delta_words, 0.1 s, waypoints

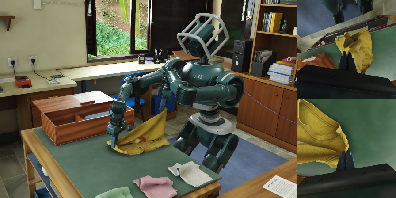R -152 710 1353, -12 99 5, -46 -1 -89, 3. L 93 584 1563, -20 98 -2, 7 0 -100, 3. Base. Camera 764, 1 32 95, 100 -3 0

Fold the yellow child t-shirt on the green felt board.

R left 14 up 1 near 8 tipaway 1 ccw 8 tipleft 3 close 1 L left 2 down 20 away 6 cw 4 tipleft 1 close 3 B499500500
